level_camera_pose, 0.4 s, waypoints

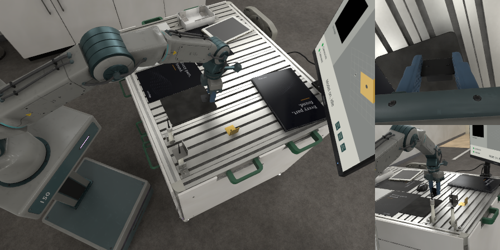R 83 665 555, 0 100 0, 16 0 -99, 39. Camera 723, -2 85 52, 100 2 0
R521666389500600500516500401039

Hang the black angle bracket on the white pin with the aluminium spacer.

R502641364499600500517500401029
